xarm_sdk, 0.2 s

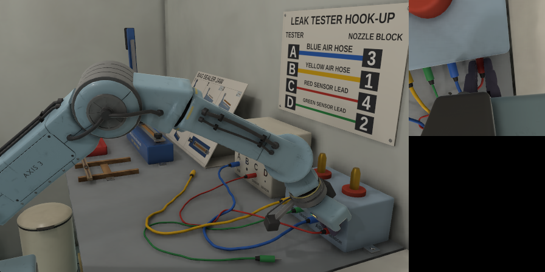R 746 -187 49, 56 -1 -83, 0 -100 0, 11. Base. Camera 251 -716 432, 38 89 -27, 92 -39 0
arm.set_servo_cartesian([746.4, -186.6, 49.4, 179.7, -33.7, -0.1])
arm.set_gripper_position(135)
base.move(0.0, 0.0, 0.0)

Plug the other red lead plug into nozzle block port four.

arm.set_servo_cartesian([743.8, -185.3, 49.8, 180.0, -33.3, -0.2])
arm.set_gripper_position(302)
base.move(0.0, 0.1, 0.0)
